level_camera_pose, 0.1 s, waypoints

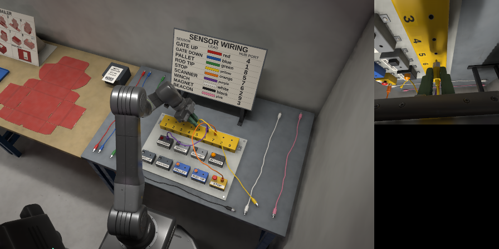R -30 1194 783, 55 80 -24, 40 0 92, 13. Base. Camera 2116, -5 84 54, 100 6 0
R492798446555580476540500592013 B500500500

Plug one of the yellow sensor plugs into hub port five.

R492800446555580476539500592000
